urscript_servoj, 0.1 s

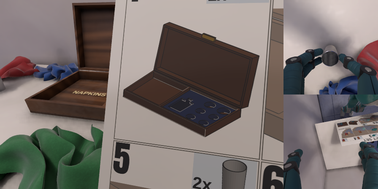R joints 11 146 13 79 -34 109 98, 310 -393 476, 0 0 -100, 0 100 0, 126, tips 0 -75 146, 12 74 147, -12 74 147. L joints 69 87 -76 65 -76 76 44, 442 604 50, -1 0 -100, 61 79 0, 35, tips 0 27 146, 12 -25 146, -12 -26 147. Torso joints 483. Base. Head 17 29. Camera 195 27 205, 84 26 -48, 30 -96 0
servoj([0.1937, 2.5563, 0.2279, 1.3787, -0.5961, 1.8984, 1.7116]) # right
rq_move(0) # right
set_thumb([0.000, -0.075, 0.146]) # right
set_index([0.012, 0.074, 0.147]) # right
set_middle([-0.012, 0.074, 0.147]) # right
servoj([1.1968, 1.5205, -1.3300, 1.1280, -1.3218, 1.3200, 0.7657]) # left
rq_move(184) # left
set_thumb([0.000, 0.027, 0.146]) # left
set_index([0.012, -0.025, 0.146]) # left
set_middle([-0.012, -0.026, 0.147]) # left
set_torso([0.483])
set_base([0.000, 0.000, 0.0000])
set_head([0.3011, 0.4980])

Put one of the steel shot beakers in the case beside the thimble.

rq_move(198) # left
set_thumb([0.000, 0.023, 0.146]) # left
set_index([0.012, -0.023, 0.146]) # left
set_middle([-0.012, -0.022, 0.147]) # left
set_head([0.2990, 0.4970])
